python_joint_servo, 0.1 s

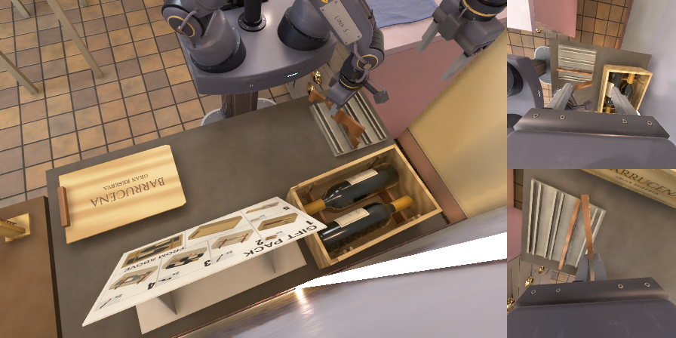R joints -49 55 -2 96 -17 46 35, 348 121 930, 0 -1 -100, 44 -90 1, 8. L joints -39 12 -38 93 -13 78 98, 422 250 1156, 0 0 -100, 100 7 0, 76. Torso joints 569. Base. Camera 721 -296 1625, -36 17 -92, 34 94 4
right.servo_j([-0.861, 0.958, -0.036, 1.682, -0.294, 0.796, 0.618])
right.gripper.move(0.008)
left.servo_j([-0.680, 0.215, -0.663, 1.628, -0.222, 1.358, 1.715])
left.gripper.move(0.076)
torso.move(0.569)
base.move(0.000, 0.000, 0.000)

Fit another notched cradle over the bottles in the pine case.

right.servo_j([-0.814, 0.940, 0.000, 1.674, -0.349, 0.826, 0.458])
right.gripper.move(0.000)
